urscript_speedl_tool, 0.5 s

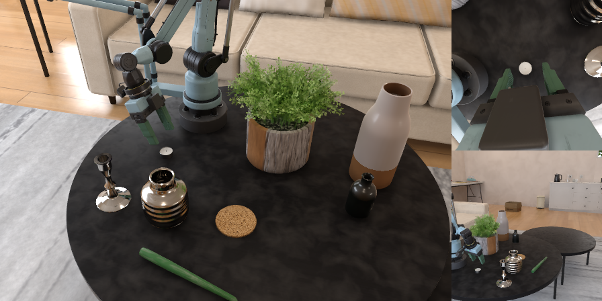R -181 650 868, 34 93 -16, -47 2 -88, 64. Camera 1159, 0 63 77, 100 0 0

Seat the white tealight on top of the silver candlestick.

speedl(in_tool([-0.023, -0.009, 0.037, 0.05, 0.05, -0.21]), a=5)
rq_move(81)
